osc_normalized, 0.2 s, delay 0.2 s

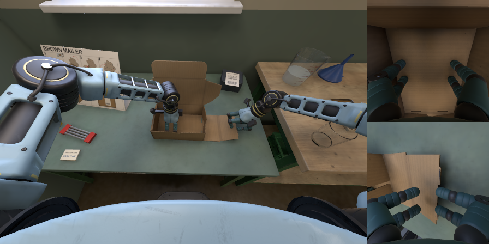R 456 -245 22, 2 45 -89, -5 -89 -45, 24, tips 19 -20 109, 19 20 108, -19 20 108, -19 -21 109. L 465 49 16, 0 0 -100, 100 -5 0, 84, tips 19 50 131, 19 -50 131, -19 -50 131, -19 50 131. Base. Head 0 57. Camera 118 -5 584, 54 0 -84, 0 -100 0

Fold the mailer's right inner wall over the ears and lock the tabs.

[0.004, 0.004, 0.008, 0.000, 0.000, 0.000, 0.84, 0.000, 0.000, 0.000, 0.000, 0.000, 0.000, 0.000, 0.000, 0.000, 0.000, 0.000, 0.000, 0.000, 0.000, 0.000, 0.000, 0.000, 0.000, -0.46, 0.000, 0.000, 0.000, 0.000, 0.000, 0.000, 0.000, 0.000, 0.000, 0.000, 0.000, 0.000, 0.000, 0.000, 0.000, 0.000, 0.000]
